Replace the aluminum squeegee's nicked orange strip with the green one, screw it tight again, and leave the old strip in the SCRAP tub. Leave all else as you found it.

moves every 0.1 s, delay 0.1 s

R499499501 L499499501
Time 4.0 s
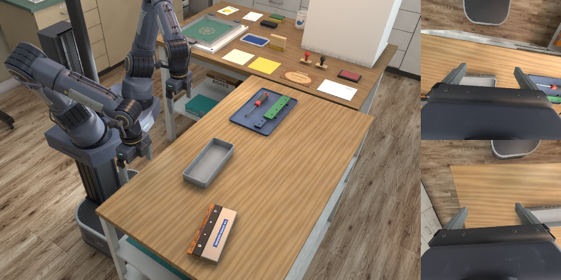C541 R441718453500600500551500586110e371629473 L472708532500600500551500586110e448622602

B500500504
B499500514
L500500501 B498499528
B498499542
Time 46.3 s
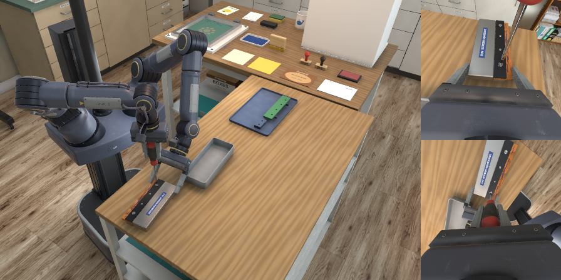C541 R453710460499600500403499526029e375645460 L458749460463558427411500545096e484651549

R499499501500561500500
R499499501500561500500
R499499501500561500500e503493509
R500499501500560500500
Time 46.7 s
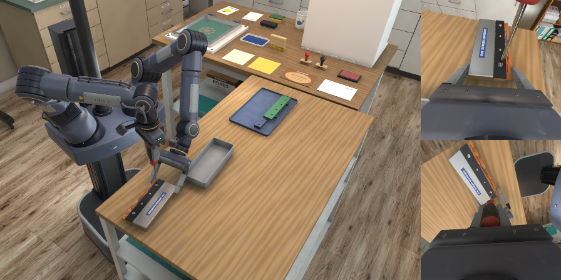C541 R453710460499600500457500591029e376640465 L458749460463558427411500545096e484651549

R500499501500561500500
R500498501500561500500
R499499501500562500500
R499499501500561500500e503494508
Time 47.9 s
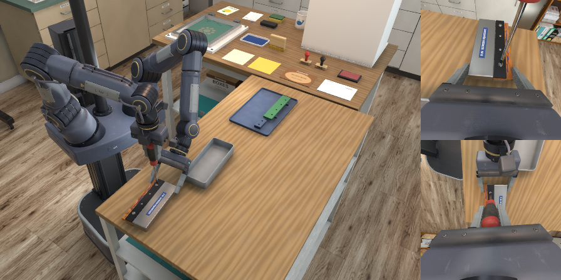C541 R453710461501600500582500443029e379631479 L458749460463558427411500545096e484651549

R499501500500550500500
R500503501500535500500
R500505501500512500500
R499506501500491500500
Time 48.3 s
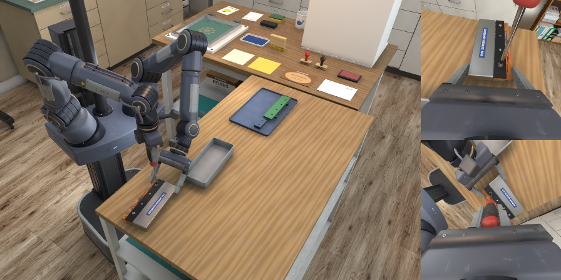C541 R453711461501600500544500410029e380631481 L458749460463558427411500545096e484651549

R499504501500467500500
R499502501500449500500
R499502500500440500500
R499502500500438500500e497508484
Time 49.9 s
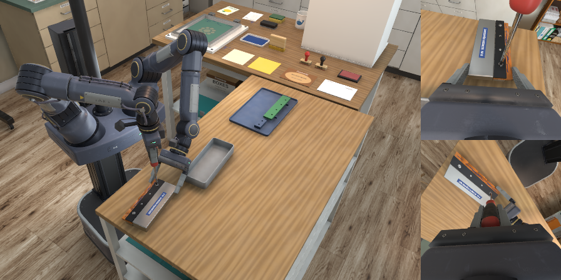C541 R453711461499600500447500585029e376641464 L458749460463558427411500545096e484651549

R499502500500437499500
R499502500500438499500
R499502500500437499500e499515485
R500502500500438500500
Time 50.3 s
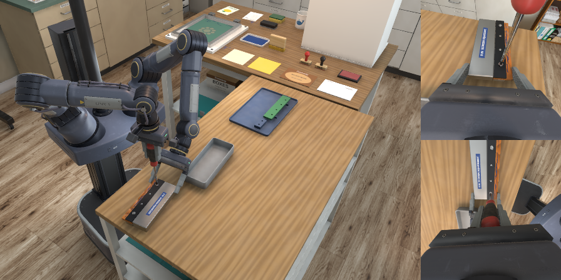C541 R453711461499600499401499514029e375646459 L458749460463558427411500545096e484651549

R500502500500443500500
R499502501500450500500
R499502500500469499500
hold
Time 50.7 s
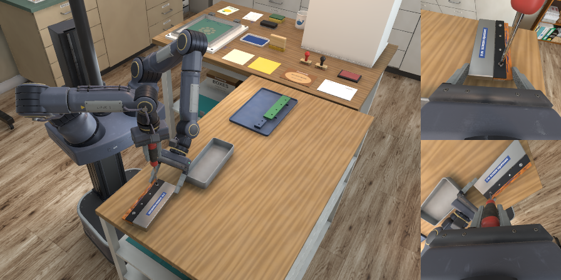C541 R453711461499600499412499452029e375649456 L458749460463558427411500545096e484651549

hold
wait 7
R500499501
R500495501500502500500
R499493501500514500500
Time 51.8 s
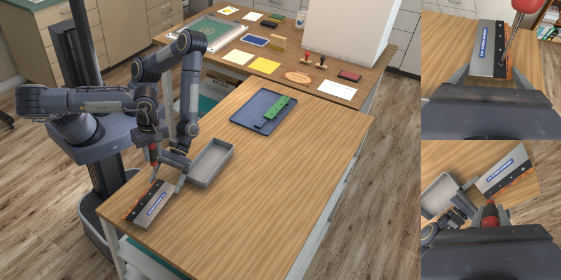C541 R453711461500600499414499448029e375650456 L458749460463558427411500545096e484651549

R499494501500529500500e500495504
R499496501500545500500e501493506
R500498501500555500500e502491509
R499499501499559500500
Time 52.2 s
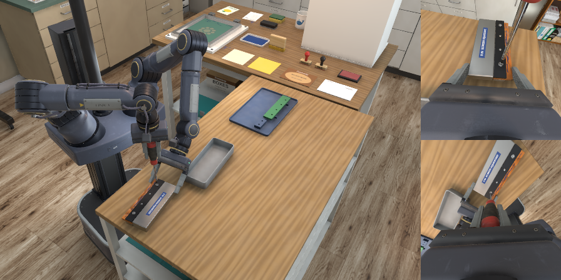C541 R453710460499600500400499494029e375648457 L458749460463558427411500545096e484651549

R499499501499560500500
R499499501500561500500
R500499501500562500500e503492509
R499499501500561500500
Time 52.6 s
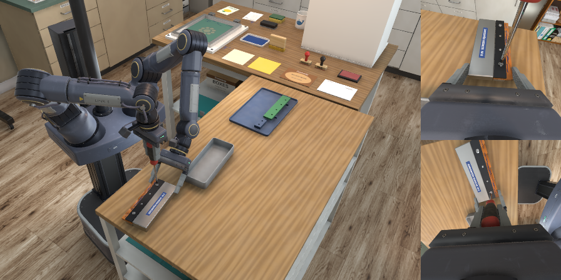C541 R453710461499600500430500572029e375642463 L458749460463558427411500545096e484651549

R499499501500562500500
R499499501500560500500
R500499501500562500500
R500499501500561500500
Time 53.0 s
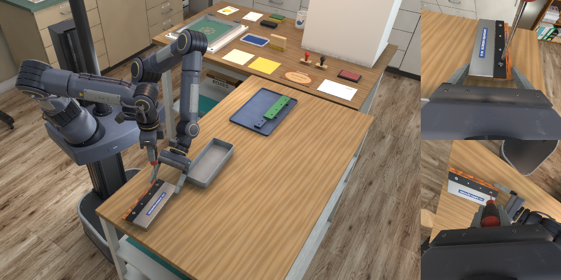C541 R453710461499600500510500599029e376639467 L458749460463558427411500545096e484651549

R499499501500561500500e503495508
R499499501500562500500
R499499501500561500500
R500499501500560500500
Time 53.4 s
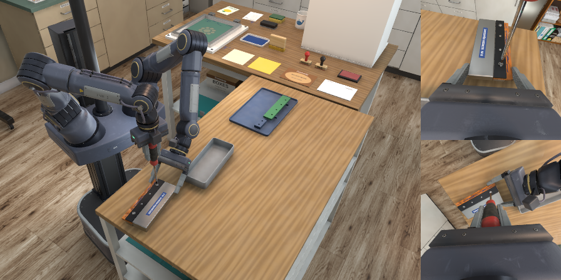C541 R453710461500600501589500546029e377635473 L458749460463558427411500545096e484651549

R499499501500560500500
R499499500500562500500
R499499501500561500500e504495508
R500499501500562500500
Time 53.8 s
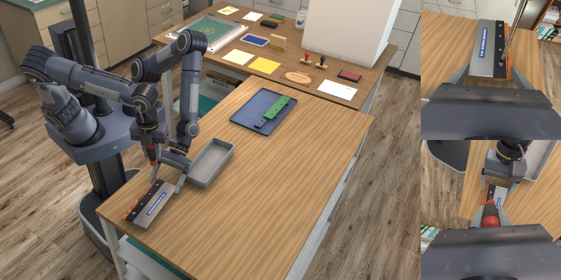C541 R453709461500600501592500462029e378632477 L458749460463558427411500545096e484651549

R500500501499559500500
R499501501500549500500
R499503501500535500500
R499505500500513500500
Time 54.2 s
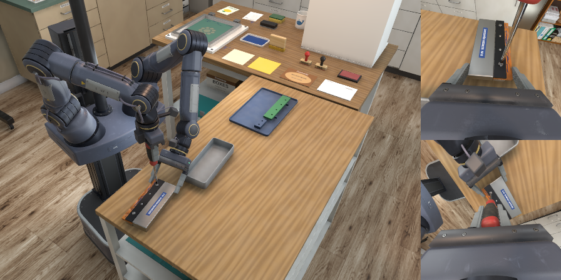C541 R453710461501600500551500414029e380630481 L458749460463558427411500545096e484651549

R500505501500491500500
R499503501500467500500
R499502501500449500500e497507487
R499502501500440500500
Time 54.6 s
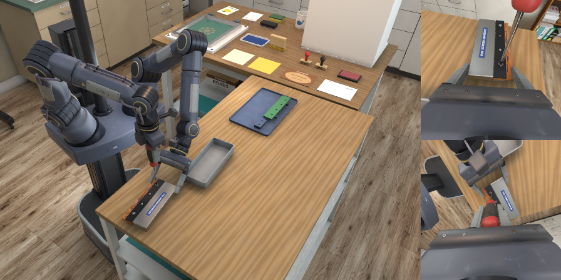C541 R453711461500600500569500427029e380631480 L458749460463558427411500545096e484651549

R499502500500438500500
R499502500500438500500
R499502500500438500500
R499502500500438500500
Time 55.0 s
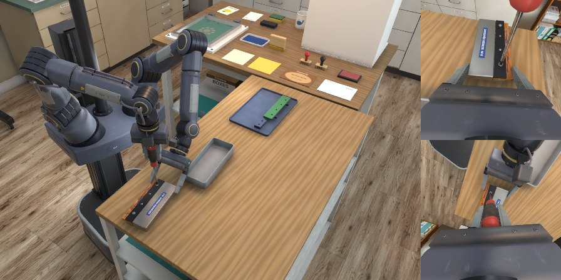C541 R453711461500600501599500516029e378634474 L458749460463558427411500545096e484651549

R499502500500438500500e498510486
R499502500500437500500
R499502500500437499500
R499502501500438499500
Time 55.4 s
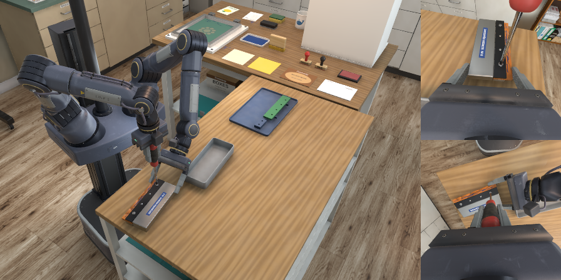C541 R453711461499600501550500586029e377637469 L458749460463558427411500545096e484651549

R499502501500439499500
R500501501500437500500e499511485
R500501500500437500500
R500501500500437500500
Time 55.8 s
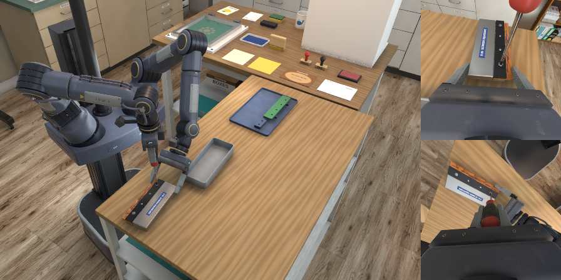C541 R453711461499600500466499594029e376641465 L458749460463558427411500545096e484651549

R499501501500439499500
R499501501500437499500e498513486
R499501501500438499500
R500501500500438500500
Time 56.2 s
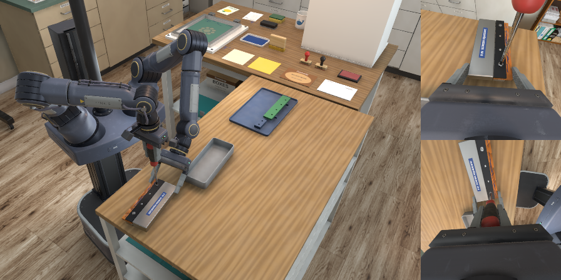C541 R453711461499600499411499545029e376644461 L458749460463558427411500545096e484651549

R500501500500438500500
R500501500500442500500e500515487
R499501500500449499500
R499501500500469499500
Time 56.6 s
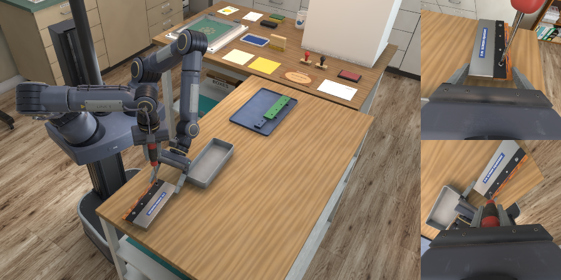C541 R453711461499600499410499457029e375650456 L458749460463558427411500545096e484651549

hold
R500501501500497500500
hold
hold
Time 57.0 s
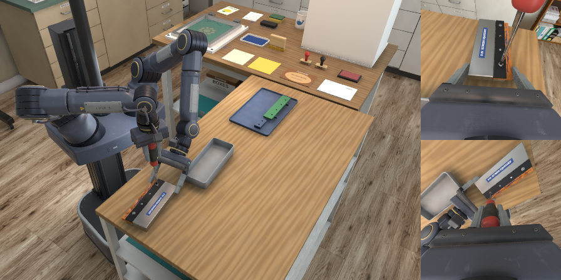C541 R453711461500600499415499448029e375650455 L458749460463558427411500545096e484651549

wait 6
R499498501
R499495501500502500500
R499493501500514500500
R500494501500530500500
R499496501499545500500
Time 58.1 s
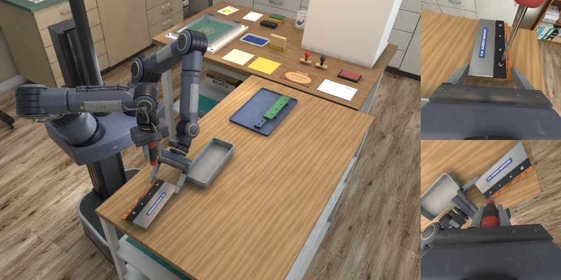C541 R453710461499600500411499454029e375650456 L458749460463558427411500545096e484651549

R499498501499555500500e501491509
R499499501500561500500
R500499501500561500500
R500498501500561500500
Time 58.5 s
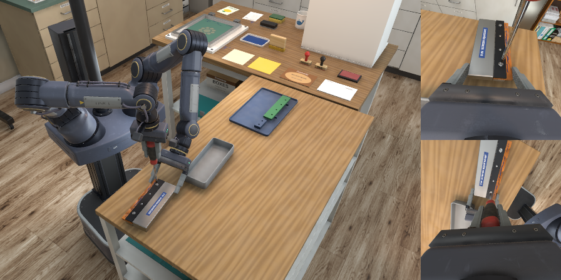C541 R453709461499600500407499535029e375644461 L458749460463558427411500545096e484651549

R499498501500562500500
R499499501500561500500e502492509
R499499501500562500500
R500500501500562500500
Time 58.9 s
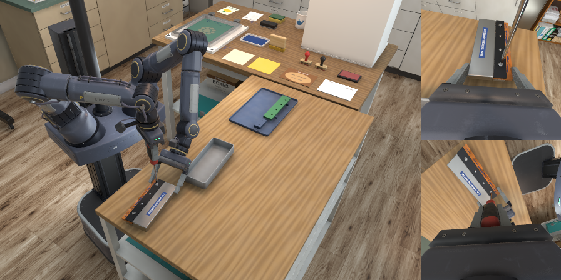C541 R453709461499600500457499590029e376641465 L458749460463558427411500545096e484651549

R499499501500561500500
R499499501500561500500
R499499501500561500500e503494509
R500499501500562500500
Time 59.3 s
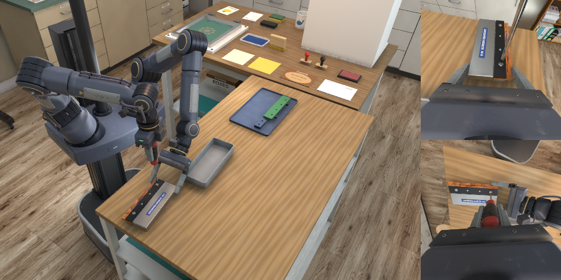C541 R453709461500600501551499586029e377636471 L458749460463558427411500545096e484651549

R500499501500561500500
R499499501500561500500
R499499501500562501500
R499499500500562500500e504496508
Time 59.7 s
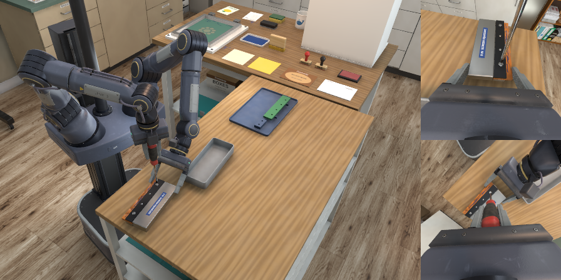C541 R453709461500600501599500515029e378633475 L458749460463558427411500545096e484651549

R500499500499561500500
R499499501500561500500
R499499502500559500500
R499501501500550500500
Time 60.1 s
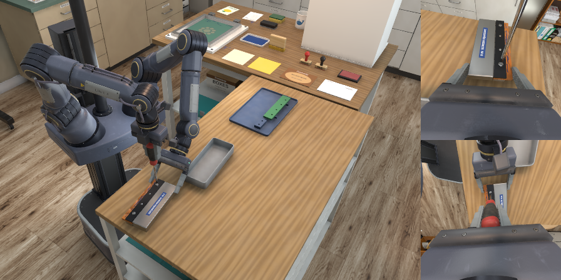C541 R453709461500600501576500435029e379631480 L458749460463558427411500545096e484651549

R499503501499536500500
R500505501500512500500
R500506501500490500500
R499504500500467500500
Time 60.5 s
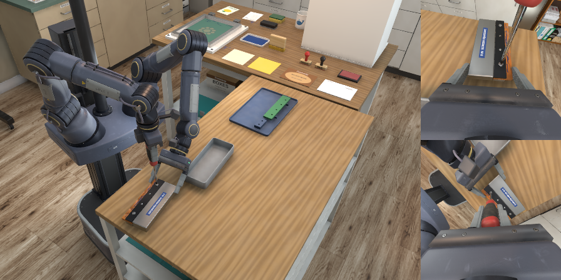C541 R453711461500600500545500410029e380630481 L458749460463558427411500545096e484651549

R499501501500449500500e497506487
R499501500500440500500
R499501500500437500500
R499501500500437499500
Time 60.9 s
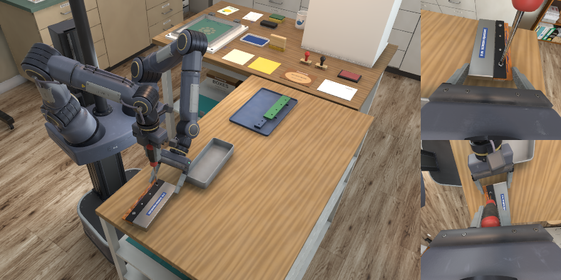C541 R453711461500600500588500452029e379632477 L458749460463558427411500545096e484651549

R499501500500439499500
R499501501500438500500e498509486
R500501501500437500500
R499501500500438500500
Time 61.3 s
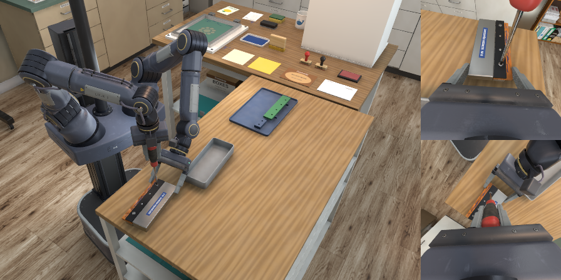C541 R453711461499600500588500547029e377636471 L458749460463558427411500545096e484651549

R499501500500438499500
R499501500500438499500
R500501501500438499500e499511486
R500501501500437500500
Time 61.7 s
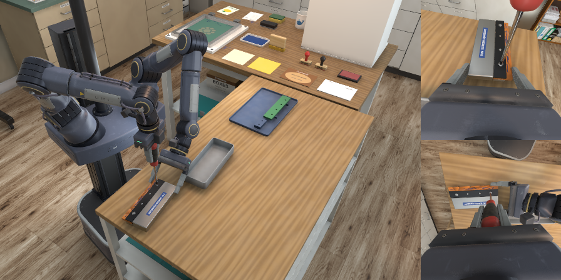C541 R453711461499600501522500598029e376639467 L458749460463558427411500545096e484651549

R500501501500436500500
R499501500500437499500
R499501500500438499500e498513486
R499501500500438499500
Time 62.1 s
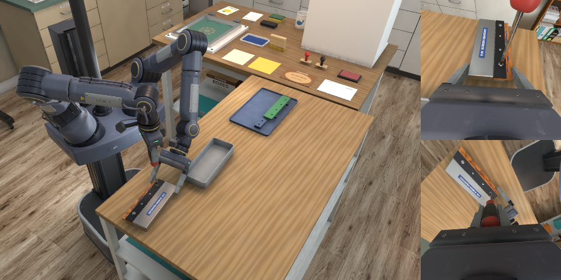C541 R453711461499600500447500585029e376642464 L458749460463558427411500545096e484651549

R500501500500438500500
R500501501500438500500
R500501501500439500500e500514487
R499501501500442499500
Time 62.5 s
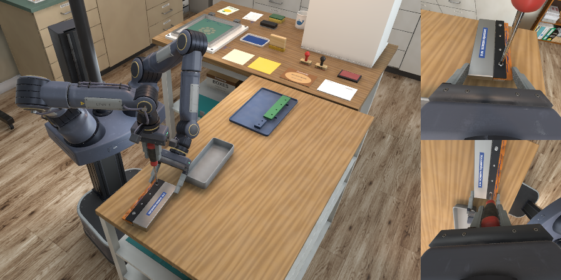C541 R453711461499600499400499504029e376648458 L458749460463558427411500545096e484651549

R499501500501450499500
R499501500501468500500
R499501501500487500500
R499501501
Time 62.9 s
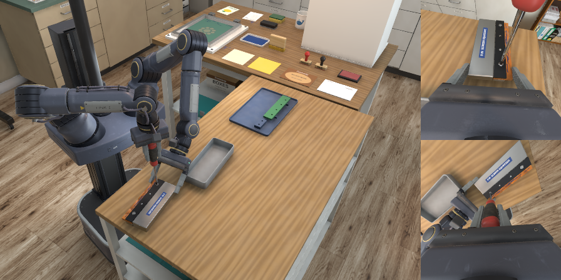C541 R453711461500600500414499449029e375650455 L458749460463558427411500545096e484651549

hold
hold
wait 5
R499498501
R499495501500502500500
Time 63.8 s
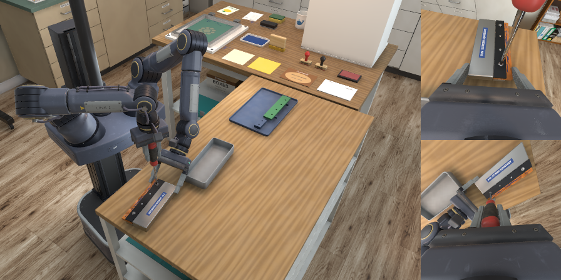C541 R453711461500600499415499448029e375650455 L458749460463558427411500545096e484651549

R499493501500514500500
R500493501500529500500e502495504
R500496501500545500500e502493506
R499498501500556500500e502490509
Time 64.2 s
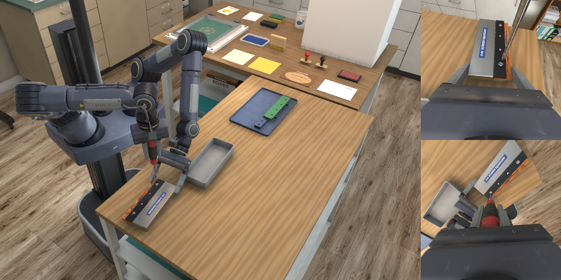C541 R453709461500600500404500473029e375649457 L458749460463558427411500545096e484651549

R499499501500561500500
R499499501500560500500
R500499501500562500500
R499498501499561500500e503492510
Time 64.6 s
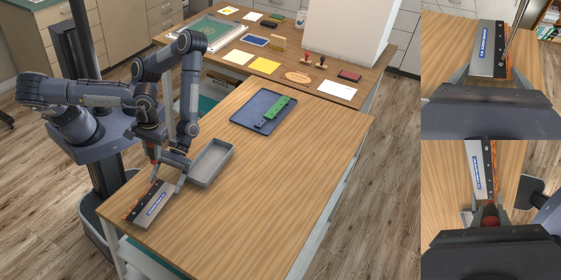C541 R453709461499600500424500564029e375642462 L458749460463558427411500545096e484651549

R499499501500560501500
R499499501500561500500
R500499501500561500500
R499499501500561500500
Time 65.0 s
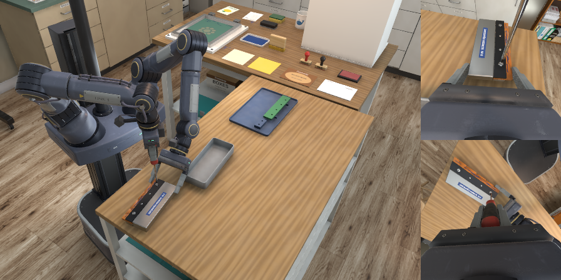C541 R453709461499600500488500599029e376640466 L458749460463558427411500545096e484651549

R499499501500562500500
R500499501500562500500e503494509
R500499501500561500500
R499499500500560500500
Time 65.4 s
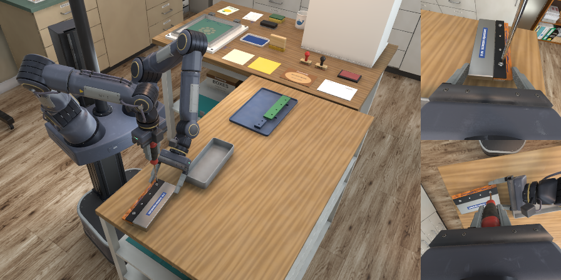C541 R453709461500600501576500565029e377636471 L458749460463558427411500545096e484651549

R499499501500561500500
R499499501500562500500
R500499501499561500500e504495508
R499499501499562500500
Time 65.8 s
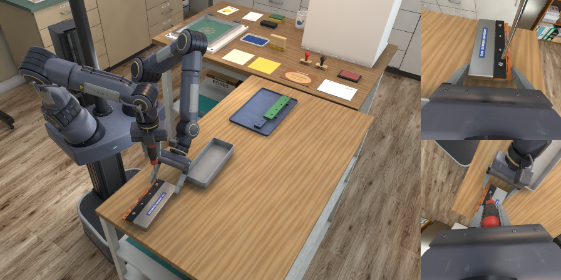C541 R453709461500600501600500494029e378633475 L458749460463558427411500545096e484651549

R499499501500561500500
R499499501500559500500
R500501500500549500500
R499503500500534500500
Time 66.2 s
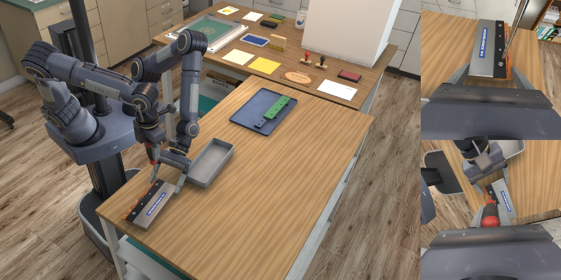C541 R453709461500600500555500417029e379631480 L458749460463558427411500545096e484651549

R499505501500512500500
R499506501500491500500
R500504501500467500500
R499501501500449500500e498507487
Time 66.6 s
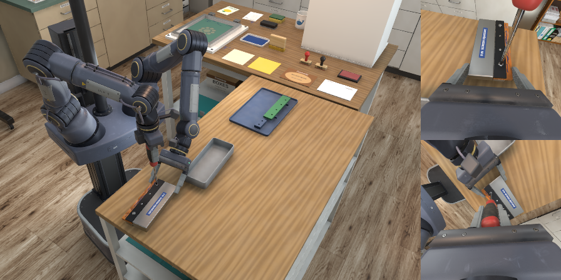C541 R453711461500600500561500421029e380631480 L458749460463558427411500545096e484651549

R499501501500440500500
R499501500500439499500
R499501500500438500500
R500501500500438500500
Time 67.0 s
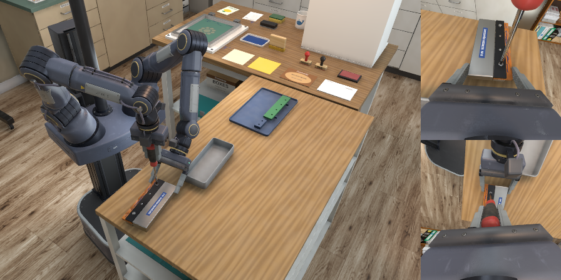C541 R453711461500600500599500483029e378633476 L458749460463558427411500545096e484651549

R500501500500437500500
R499501500500439499500e497509486
R499501501500437499500
R499501501500437499500
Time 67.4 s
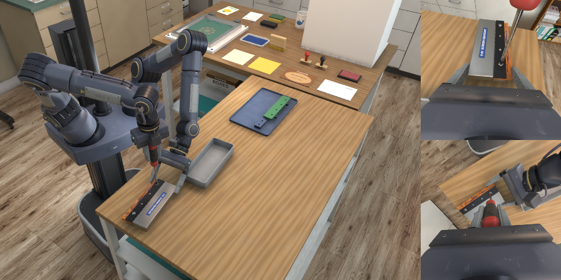C541 R453711461499600501568500573029e377637470 L458749460463558427411500545096e484651549

R500501501500439500500
R500501501500437500500
R500501500500437499500e498512485
R499501500501439499500
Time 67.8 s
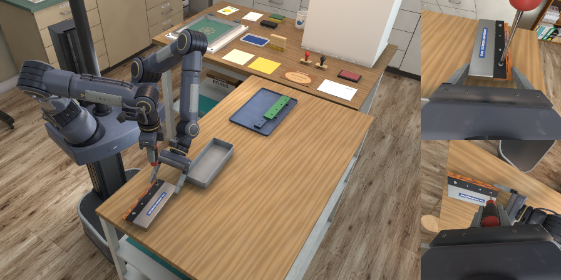C541 R453711461498600500498500600029e377639467 L458749460463558427411500545096e484651549

R499501500500439499500
R500501501500437499500
R500501501500438499500
R500501501500438500500e500514486
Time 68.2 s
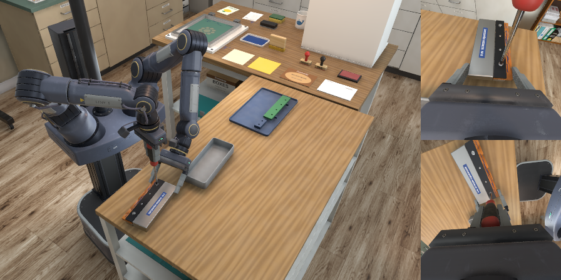C541 R453711461499600500416499555029e376644461 L458749460463558427411500545096e484651549

R499501501500438499500
R499501501501439499500
R499500500501443500500
R500500501500451500500e502514489
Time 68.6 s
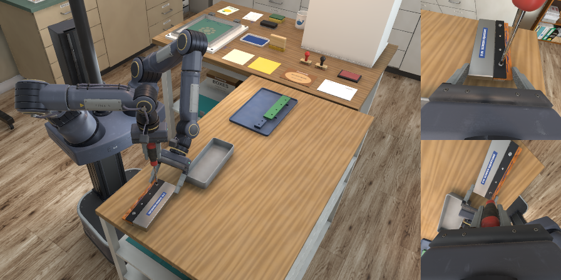C541 R453711461500600499402499482029e375648458 L458749460463558427411500545096e484651549

R500500501500470500500
R499500501500488500500
hold
hold
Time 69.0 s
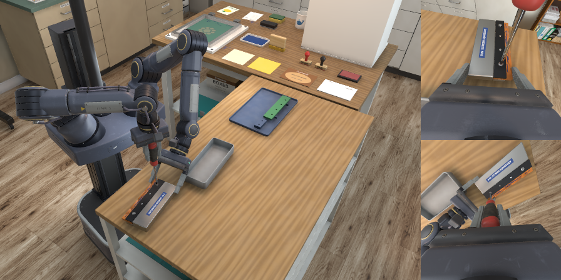C541 R453711461500600499415499448029e375651455 L458749460463558427411500545096e484651549

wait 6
R499497501
R499494501500503500500
R499493501500515500500
R500494501500529500500
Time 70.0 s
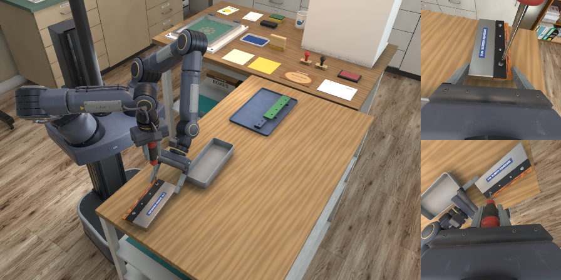C541 R453710461500600499413499451029e375651455 L458749460463558427411500545096e484651549

R500496501500544500500
R499497501500556500500
R499499501499560500500e501490509
R499499501499561500500
